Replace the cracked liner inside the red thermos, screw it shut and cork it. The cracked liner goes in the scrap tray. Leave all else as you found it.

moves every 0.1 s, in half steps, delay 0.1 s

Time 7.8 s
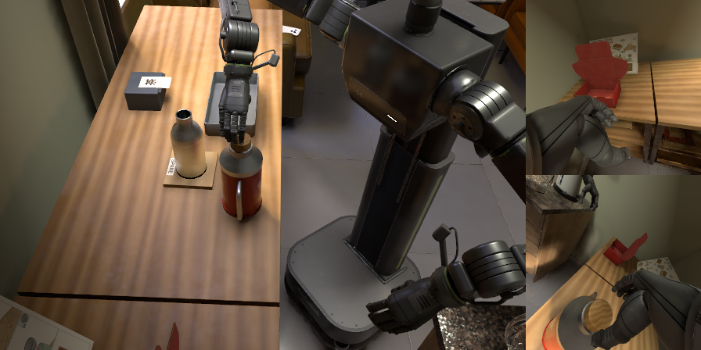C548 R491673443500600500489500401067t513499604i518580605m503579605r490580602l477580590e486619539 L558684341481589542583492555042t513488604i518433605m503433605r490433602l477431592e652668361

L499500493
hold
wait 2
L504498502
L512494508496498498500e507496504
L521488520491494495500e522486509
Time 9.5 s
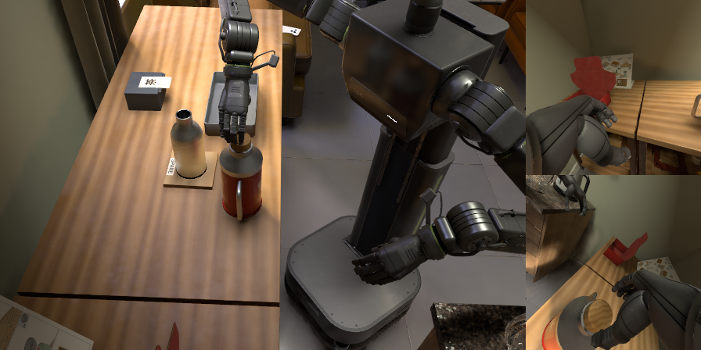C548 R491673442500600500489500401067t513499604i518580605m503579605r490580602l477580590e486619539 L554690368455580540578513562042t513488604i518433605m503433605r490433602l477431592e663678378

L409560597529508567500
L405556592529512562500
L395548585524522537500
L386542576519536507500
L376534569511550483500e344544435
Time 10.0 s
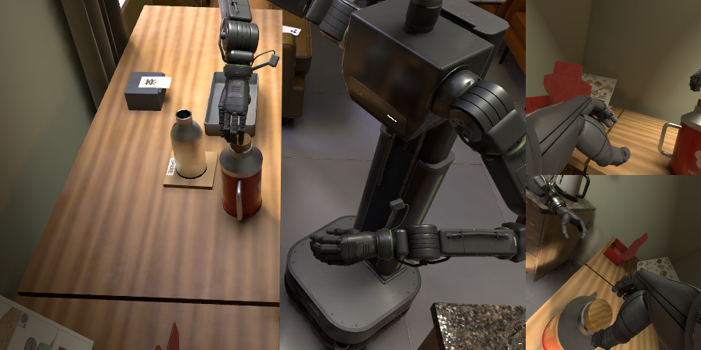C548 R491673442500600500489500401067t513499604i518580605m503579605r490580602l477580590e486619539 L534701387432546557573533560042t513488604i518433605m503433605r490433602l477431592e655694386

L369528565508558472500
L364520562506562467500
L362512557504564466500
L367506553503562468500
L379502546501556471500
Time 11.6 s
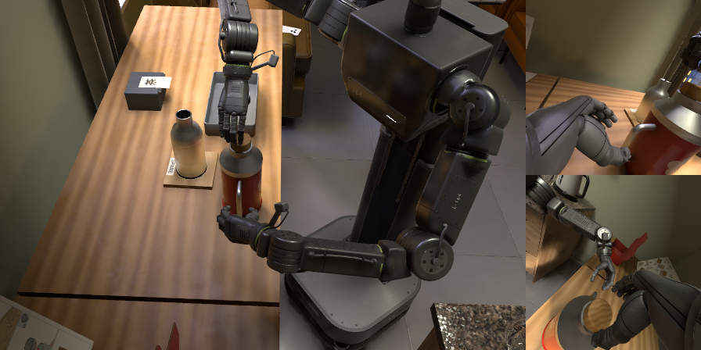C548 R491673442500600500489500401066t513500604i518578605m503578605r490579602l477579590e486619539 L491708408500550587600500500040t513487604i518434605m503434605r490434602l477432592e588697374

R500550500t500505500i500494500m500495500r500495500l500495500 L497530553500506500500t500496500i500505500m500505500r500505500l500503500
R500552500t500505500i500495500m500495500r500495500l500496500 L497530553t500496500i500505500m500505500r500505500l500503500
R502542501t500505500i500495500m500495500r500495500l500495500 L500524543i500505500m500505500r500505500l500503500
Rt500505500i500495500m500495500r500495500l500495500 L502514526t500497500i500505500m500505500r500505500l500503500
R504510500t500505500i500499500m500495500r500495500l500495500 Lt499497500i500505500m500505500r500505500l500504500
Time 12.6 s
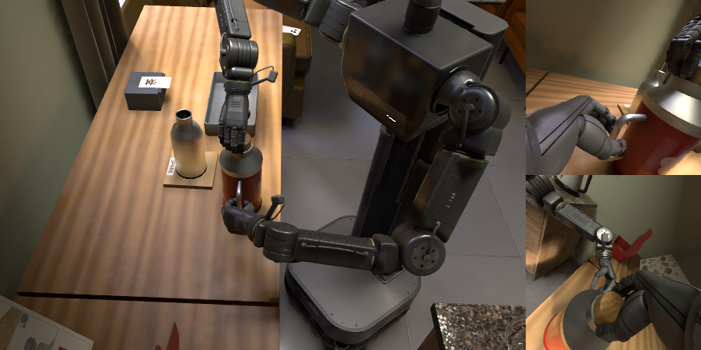C548 R491683442500600500489500401045t513511604i518568605m503568605r490564602l477564592e484623538 L490714419502550587600500497014t513476604i518450605m504449606r490449602l477443592e587700379

Rt501520496i499488498m500493499r500498500l500499500 Lt500496500i500506500r500505500l500506500
Ri499487498l500498500 Lt500496500i500506500r500501500l500506500
Lt500496500i500501499l501507499
Rm501492499 Lt500499500i500503499r500502499l501507499
Lt501493498i499507498m500502500
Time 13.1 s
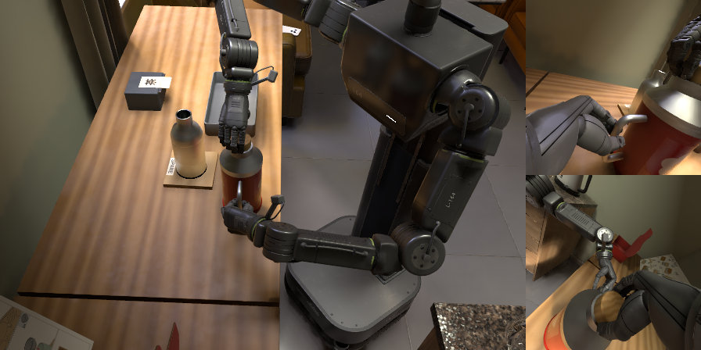C548 R491683442500600500489500401043t513513604i518568605m503568605r490562602l477563592e484623538 L490714419502550587600500497007t513471605i518454606m503449605r489453603l476452592e587700379

Lt501486495i499511497m500504499r500503499
Lt502482492i499513494m500505498r501503499
R504500497 L504498500r501503499
Lt501484494i499512495m500503499l500502500
L505496498t500486495i498508497
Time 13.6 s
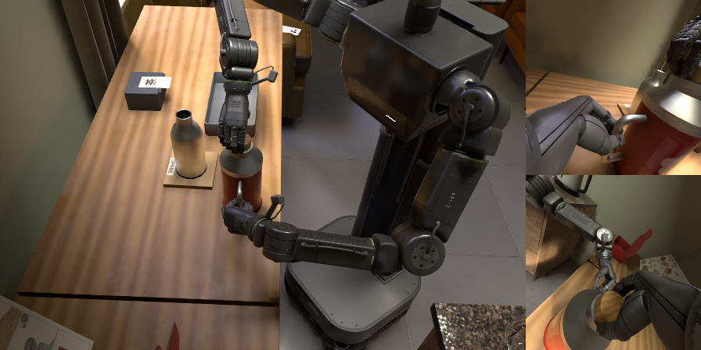C548 R491683442500600500489500401043t513513604i518568605m504568605r490561602l477563592e484623538 L490714419502550587600500497002t513469604i519458605m503452604r490454602l477457591e587700379

Lt500487496i498507498
Lr500502499
Li498509496m500502499
hold
R502494501t503528493i499483497m500490498
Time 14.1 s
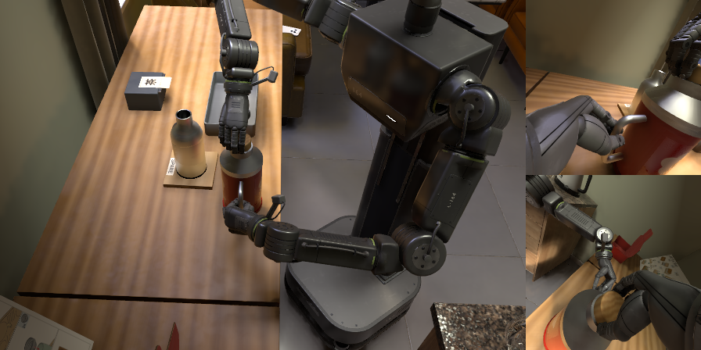C548 R491683442500600500489500401043t512512604i518568605m504568605r490561602l477563592e484623538 L490714419502550587600500497003t513470604i518457606m503452604r490455602l477459591e587700379

R502482501t504532491i499481497m500489498
R503464499t504533490i499480496m500488497r500499500l500499500
R503444499i499479496r500498500 Lt501486495i500507498r500501500
R504436500e511472501
R504438500m501487497
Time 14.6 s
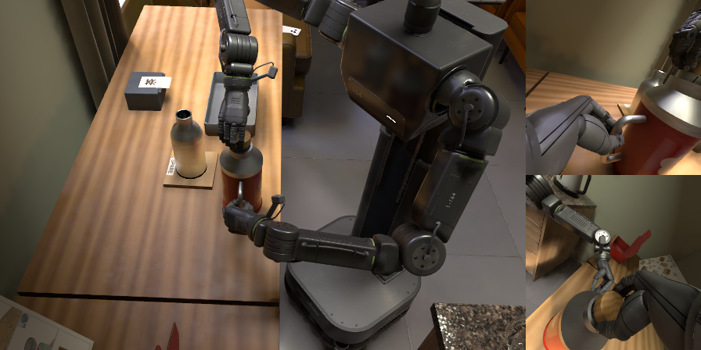C548 R491679442500600500489500401042t513513604i518568605m503568606r490561602l476562592e485622538 L490714419502550587600500497002t513470604i517457605m503452604r489455602l477459591e587700379

R504450500 Li500510496
R504468500
hold
R503498499
Li499507498
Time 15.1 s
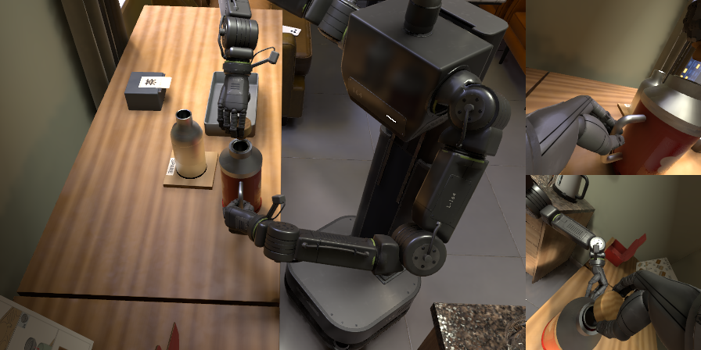C548 R491671442500600500489500401042t514513604i518568605m503567606r490560602l476562592e486618539 L490714419502550587600500497002t513470604i518458605m503452604r489455602l477459591e587700379

hold
R502500501t501532490 Lt500489496i500506498m500501500
R492502498499504502500 Lt500496499i500503499
R478504495499510502500 Lt500501500i500501500m500499500r500499500
R454510489500520500500r500496499 Lt500501500i500500499r500498500l500498500
R428516483500532500500 Lt500501500i500499500m500497500r500497500l500497500
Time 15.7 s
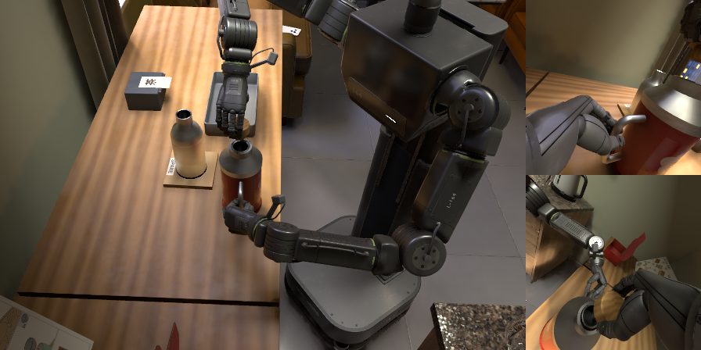C548 R489671441500600500487500401042t513513604i518568605m503568606r490560602l476562592e486618539 L490714419502550587600500497005t513471605i518456606m503452604r489455602l477459591e587700379

R404528477500548500500 Lt500501499i500498499m500497500r500497500l500496500
R388536473501560503500r500499500e482500452 Lt500501500i500496500r500497500
R381546472501572503500e480498442 L502500501t500500499i500494499m500501500
R380552471501578503500e478502430 Li500493499
R383562473499584502500e476510420 L504500502i500497498
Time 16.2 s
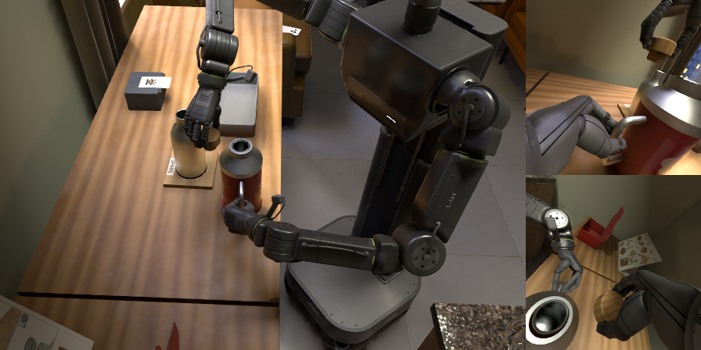C548 R471677437500600500456501410042t513513604i518568605m503568606r489559602l476562592e483619532 L490714419502550587600500497010t513475605i518455606m503449604r489450602l477455591e587700379

R389572474499586502500e476520411 L504500502i500499500
R397584476498588504500e476532402 L503500504i500502501
R406592478500590504500e479544397 L503500504t500499500i500498500m500499500r500498500l500496500
R415604481500590504500e483554390 L503500504i500496500l499493500
R428612483500588504500 Li500496500m500498501l499493500
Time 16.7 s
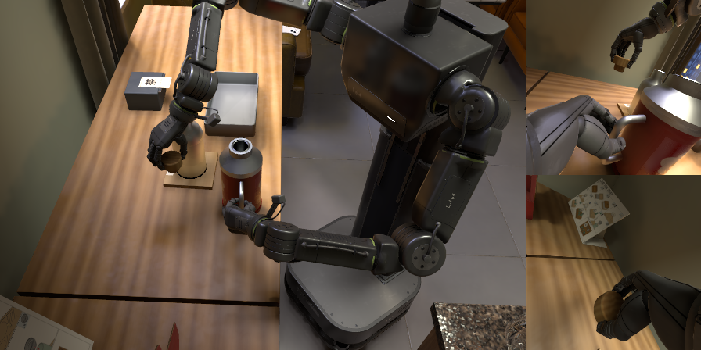C548 R448692432501600500414501450042t513513604i518568605m503568606r489559602l476562592e479623515 L490714419502550587600500498010t513474604i518452605m503450604r489450602l477454591e587701379

R442620486500584504500 Ll500495500
R455624488500578504500
R468628492498572504500e513594401
R480624494498562504500e519594406
R492608498499548502500
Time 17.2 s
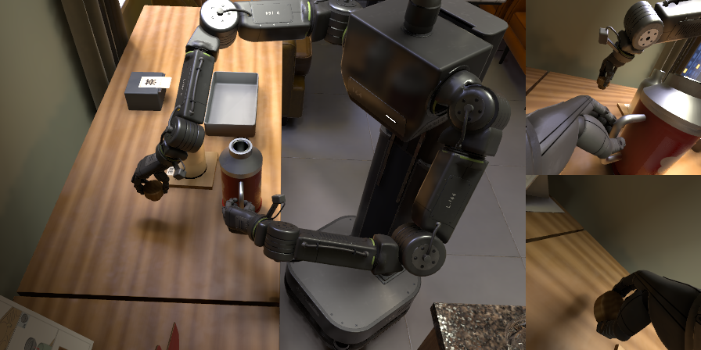C548 R435716429501600500400501505042t513513604i518568605m503568606r489559602l476562592e478638494 L490714419502550587600500497012t513473604i518448605m503449605r489448602l477447591e587701379

R498584499499532502500
R502560501
R502540501
R502522501
hold
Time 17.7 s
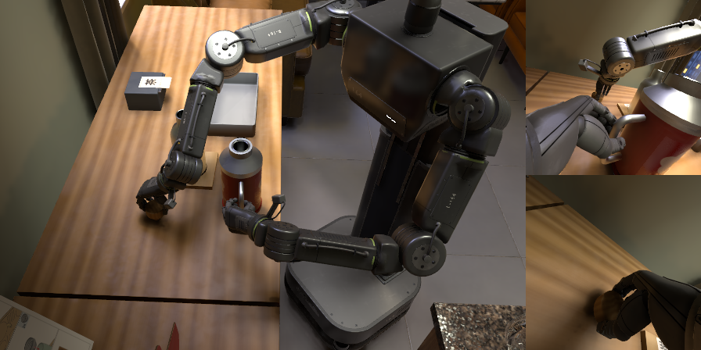C548 R434733428500600500404500527042t513513604i518568605m503568606r489559602l476562592e481651484 L490714419502550587600500497012t513473604i518448605m503449605r489448602l477446591e587701379

hold
Rt501532490
hold
hold
hold
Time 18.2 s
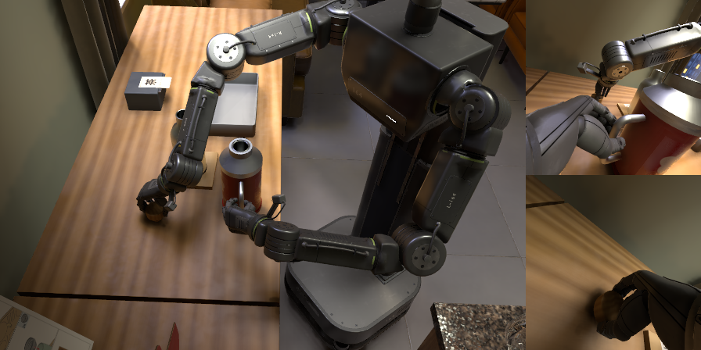C548 R434734428500600500404500527042t513513604i518568605m503568606r489559602l476562592e482652483 L490714419502550587600500497012t513473604i518448605m503449605r489448602l477446591e587701379

hold
L501498503
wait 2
Rt500517497i500489499m500493499r501500500
R504498502t501500500i500499500m500499500r500499500
Rt500499500i500501500m500501500r500501500l500501500
R502496501t500499500i500502500m500502500r500502500l500502500
R502486501t500499500i500502500m500503500r500503500l500503500
R502472501500502500500t500498500i500503500m500503500r500504500l500504500
R504446502500506500500t500491500i500508500m500508500r500513500l500512500
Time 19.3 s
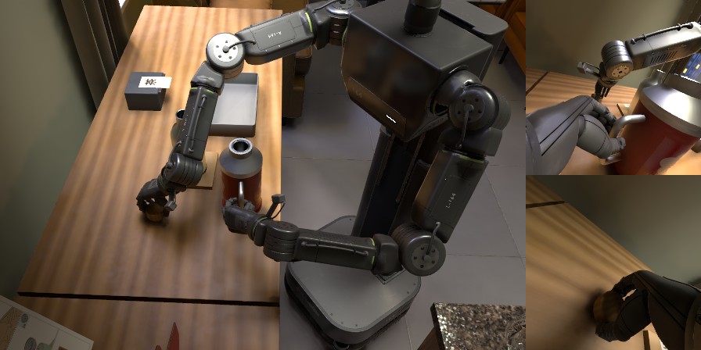C548 R434734428500600500404500527047t513510605i518570606m503570606r489561602l476563592e481652483 L490714420502550587600500497012t513473604i518448605m503449605r489448602l477446591e587701379

R507420504500512500500t500487500i500513500m500512500r500517500l501513499e492452503
R515394506500520500500t500488500i500512500m500512500r500518500l501512497
R529378506500526500500i500506499m500506499l500508497e496418503
R546374511500532500500i499499500e504400497
R562378514502536501500m501499500e514386489
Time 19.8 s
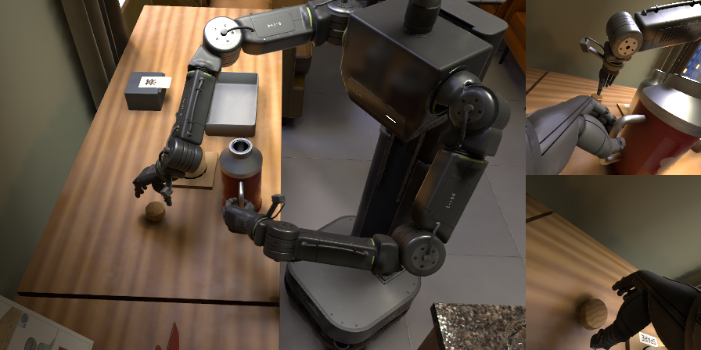C548 R436718429500600499407500536074t513497605i518584606m503583606r489581603l477578590e480641486 L490714420502550587600500497012t513473604i518448605m503449605r489448602l477446591e587701379

R579386516503540499500l500502499e527378483
R591396520503542499500e541372474
R603406524501542498500e552372469
R610416528501542498500e563376470
R618424530503542499500e567388471
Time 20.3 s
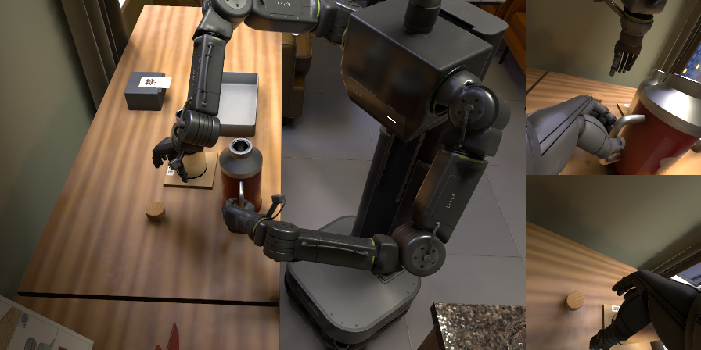C548 R451696431499600499419500559073t513496605i517582606m504582606r489583602l477581589e485616483 L490714420502550587600500497012t513473604i518448605m503449605r489448602l477446591e587701379

R622432530503542499500e570400473
R624440530503540499500e571412476
R627448530501538498500e570422482 L501500503
R619456528501532498500e568434486
R609464525501526498500e562446489
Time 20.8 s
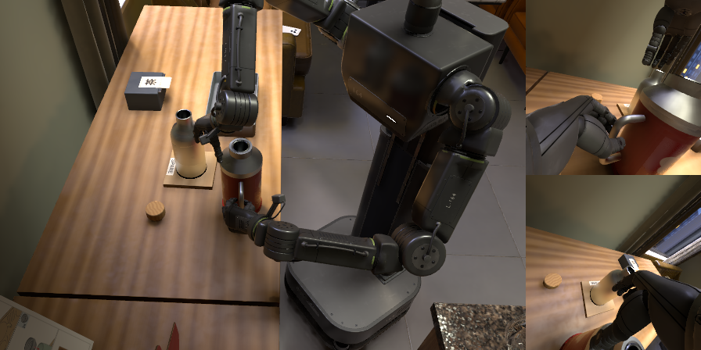C548 R475683437499600499438500579073t513496605i517582606m504582606r489583602l477581589e499595479 L490714420502550587600500497012t513473604i518448605m503449605r489448602l477446591e587701379

R584474521501520498500e550460490
R560482515e539472491
R534490509
R518496505501504498500
hold
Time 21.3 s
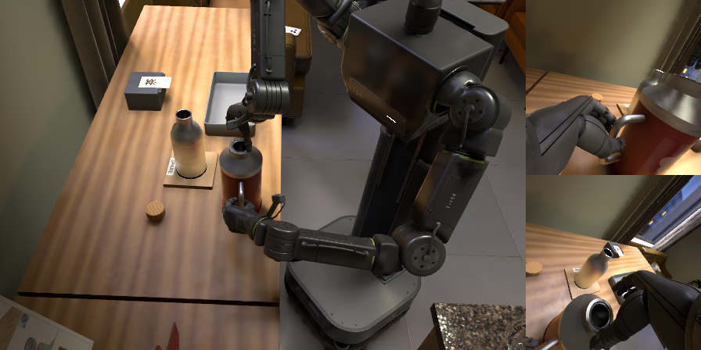C548 R491678441499600500449500586073t513496605i517582606m504582606r489583602l477581589e509586478 L490714420502550587600500497012t513473604i518448605m503449605r489448602l477446591e587701379

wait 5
R501498503
hold
hold
R501508503t500504500i500497500m500496500r500496500l500495502
R499518502
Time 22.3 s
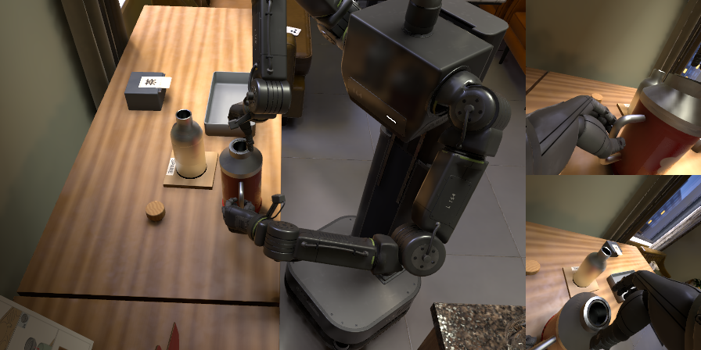C548 R491678441500600500450500587073t513496605i517582606m504582606r489583602l477581589e510586478 L490714420502550587600500497012t513473604i518448605m503449605r489448602l477446591e587701379

R500536500t500504500m500496500r500496500l500495502
R498548499t500504500i500497500m500496500r500496500l500495501
R500550500t500504500m500495500r500496500l500495500
R499540502t500504500i500497500r500496500
R501524503t500504500i501498500m500495500r500495500l500497500
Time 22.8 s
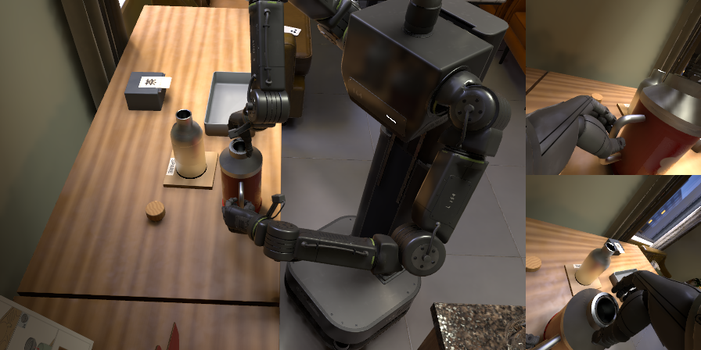C548 R491685441500600500450500587062t513502605i517577606m504576606r489577602l477572592e508590474 L490714420502550587600500497012t513473604i518448605m503449605r489448602l477446591e587701379

Rt500504500i501497500m499495500r500495500l500496500
Rt500504500m500498500r500495500l500495500
Rt500504500i500497500m500501500r500495500
Rt500504500i500497500r500495500l500496500
Rr500495500l500495500
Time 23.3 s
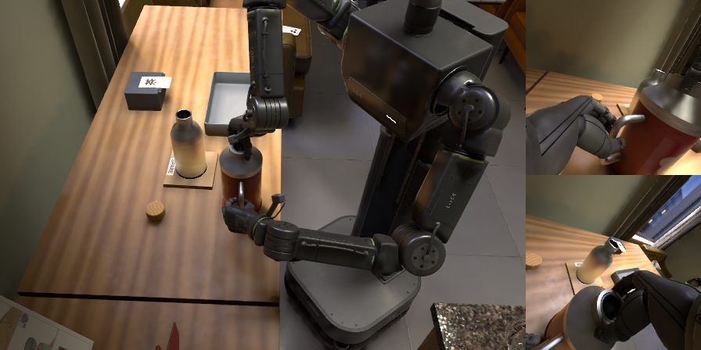C548 R491688441500600500450500587053t513507605i518574606m504573606r489570602l477566592e507591473 L490714420502550587600500497012t513473604i518448605m503449605r489448602l477446591e587701379

Rt500507500m500497500r500501500l500506500
Rt501524496i499488500m500492499
Rt503539488i499479497m500487497
Rt504542485i499476496m500487497
R503500504500486500500t505542484i499474495m500484497r500499500l500499500
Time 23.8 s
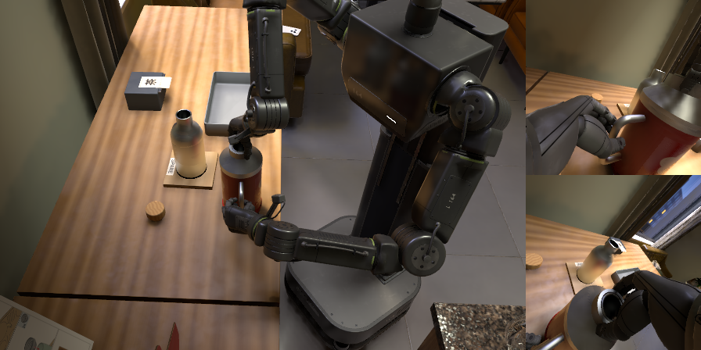C548 R491688441500600500450500587049t513511605i518573606m503572606r489568602l477570592e507591473 L490714420502550587600500497012t513473604i518448605m503449605r489448602l477446591e587701379

R502500505500460500500i499473495r500497500l500497500
R502502505500426500500m501483497
R502504505500396500500t503541484e479490545
R503504504501374498500e443508579 Lt500499500
R503504504500362500500t494540484i501471495m502485497e433514598 Lt500497500
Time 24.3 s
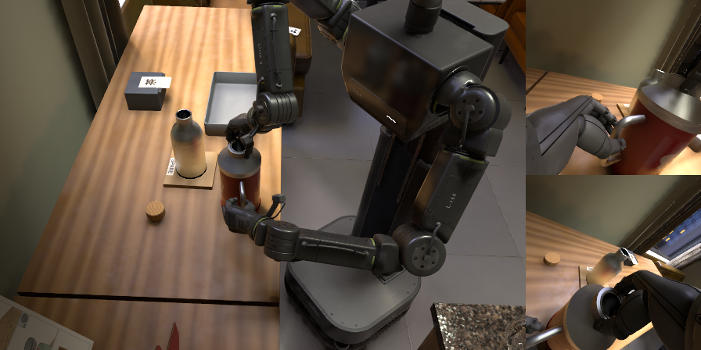C548 R491688441500600500425500566047t521514604i516574605m502571605r489566602l477568592e507589476 L491714420502550587600500497014t513475604i518448605m503449605r489448602l477446591e587701380

R501504503500358500500e428526616
R504504502498356499500t492539484e422544637 Lt500495500
R505504503501358498500e409582667
R504504505499358497500m501482496r501493499e413616689 Lt500495499
R502504505498358499500e433636695 Lt500495499
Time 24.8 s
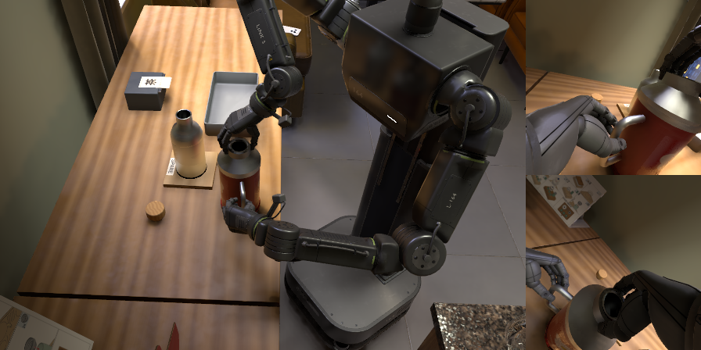C548 R491688441500600501403500476048t510514604i518574605m503574605r489567602l477568592e492595500 L491714420502550587600500498014t513475605i518448605m503449605r489448602l477446591e587701380

R500504504498358499500t506540485i499473495r501493499e459640679
R500504504500362500500e480626647 Lt500496499
R498504504500366500500t508541485i499474496r500493499e494600603
R498504504499372497500
R497504501497376496500e494556524
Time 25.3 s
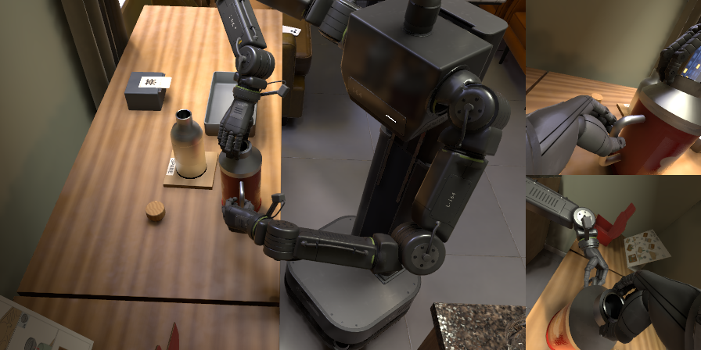C548 R491688442499600502466501406048t508512604i518572605m503573605r489566602l477568592e483619533 L490714420502550587600500498011t513473605i518448605m503449605r489448602l477446591e587701380

R498504499497376496500t507542484m501483497r501496499
R499504497497372496500r501498500
R501504498499364497500
R502504496499360497500
R505504496500358496500e473522400 Lt500498499
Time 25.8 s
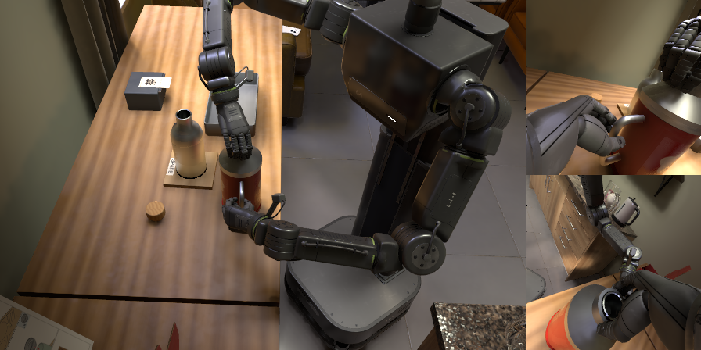C548 R490688442498600501550502414048t512512604i518573605m504572605r489565602l477568592e481629533 L490714420502550587600500498011t513472604i518448605m503449605r489448602l477446591e587701380

R505502496500356496500e479500381
R505502496502358496500e490462367
R507502495501372498500e508420362
R506502497501394498500e530384364 Lt499499500
R505502498503430499500m500485498r500500499e533402398
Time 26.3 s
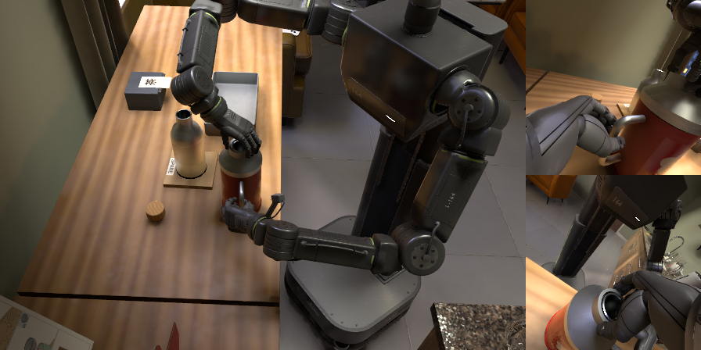C548 R490687441499600499600501493048t513512604i518572605m504572605r489565602l477568592e478627511 L490714420502550587600500498011t513472604i518448605m503449605r489448602l477446591e587701380

R502502501502462501500
hold
Rr500496500
hold
hold
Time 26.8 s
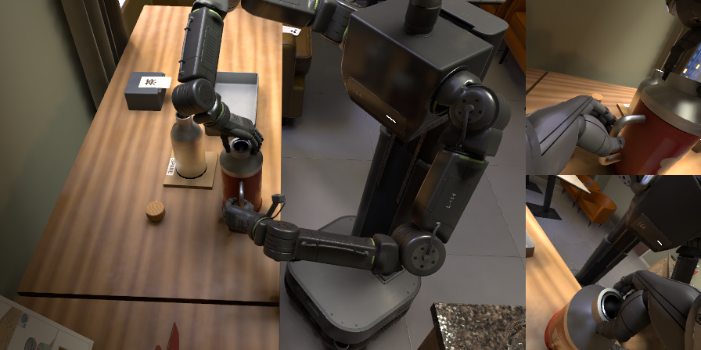C548 R490687441499600499597501525048t514512604i518573605m503572605r489565602l477568592e482615499 L490714420502550587600500497011t512472604i518448605m503449605r489448602l477446591e587701380

R502502501t501525494i499485499m501491499r500499500
R502500501t500502500i500499500m500499500r500501500
R502498501t500499500i500501500m500501500r500502500l500501500e502496492
R502498501500506500500t500499500i500502500m500502500r500502500l500502500 Lt500500499
R502498501500528500500t500499500i500502500m500502500r500503500l500503500e493510521
R502498501500556500500t500498500i500502500m500502500r500503500l500503500e486526553
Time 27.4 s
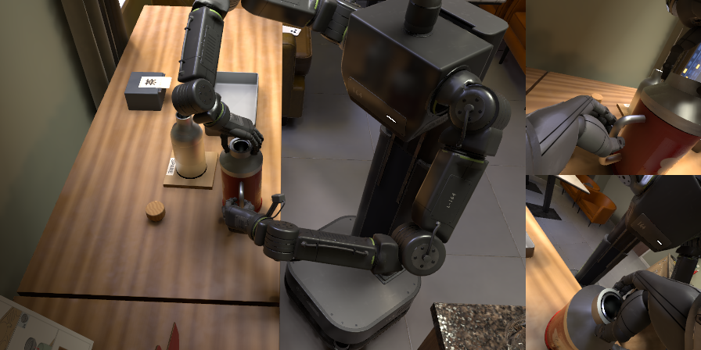C548 R490687441499600500597501523053t514509604i518575605m503574605r489566602l477569592e482614498 L490714420502550587600500497011t512472604i518448605m503449605r489448602l477446591e587701380

R503498504500590500500t500491499i500507500m500507500r500509500l500505500e480546591
R502498505500616500500t499486499i500509500m500510500r500512500l500507499e483558620 Lt500500501
R502500505500632500500t499491500i500506500m500507500e492562633
R502498505498640499500t499497500i499501500m500501500l500505498
R503498504498642499500i499497500m500497500
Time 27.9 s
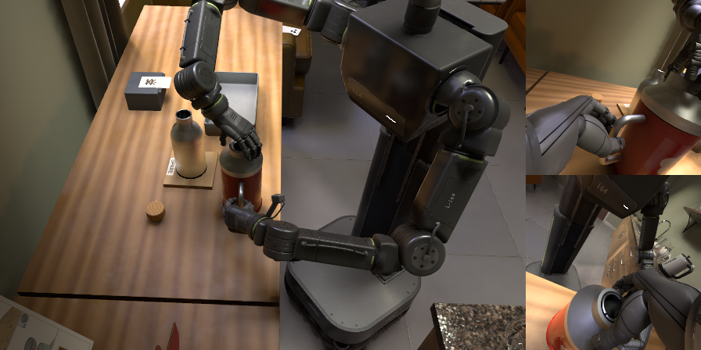C548 R490687442499600501590502457074t513497604i518584605m503583605r489578602l477577591e479622516 L490714420502550587600500497012t512473604i518448605m503449605r489448602l477446591e587701379

R505496503496640498500t500502500i500496500m500496500e525494594
R506496501497634501500i500497500e526478567
R507496499497624501500e522472545
R510498498497618501500e512488524
R508498497496618498500e500518513
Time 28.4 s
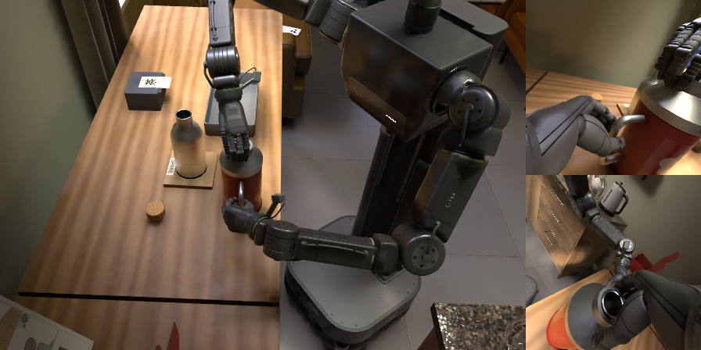C548 R490687442499600502518502402068t513499604i518580605m503579605r489579602l477578591e483620534 L490714420502550587600500497011t512473605i518448605m503449605r489448602l477446591e587701379

R506498497496622500500
R502496496496630503500
R500494496495638504500e477492418
R501494494495642504500e484454379
R504494493497642505500e502414343
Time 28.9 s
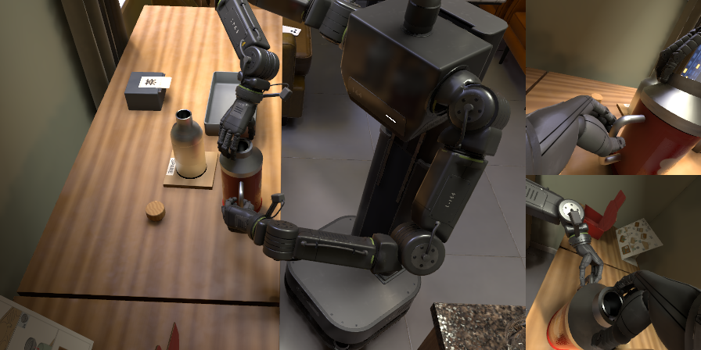C548 R491688442501600502436502423068t513499604i518580605m503579605r489579602l477578591e482622531 L490714420502550587600500497011t512473605i518448605m503449605r489448602l477446591e587701379

R503496495500642504500e532380321
R502496496502642505500e563370314
R500496500503644504500e589376321
R499496502503644504500e600400338
R497494501503646504500e597430361
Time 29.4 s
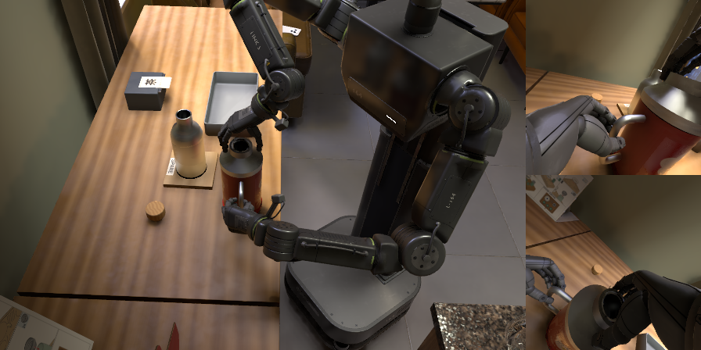C548 R491688441501600500401501510068t513499604i518580605m503579605r489579602l477578591e488602498 L490714420502550587600500497012t512473605i518448605m503449605r489448602l477446591e587701380

R498494499501640503500e585458384
R499494497501624503500
R502496496499598502500e535498441
R503498499500560500500
R502500501500530500500
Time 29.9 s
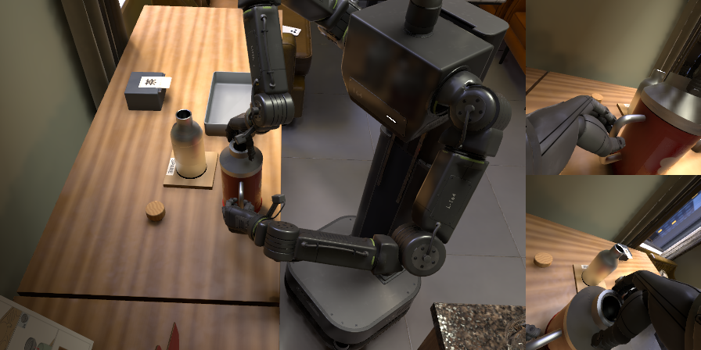C548 R491687441500600500443500582068t513499604i518580605m503579605r489579602l477578591e503593477 L490714420502550587600500497012t512473605i518448605m503449605r489448602l477446591e587701380

hold
hold
hold
Rt500503500i500499500m500499500r501498500l500499501
Rt500507500i500495500m500495500r501495500l500495501
Rr500495500
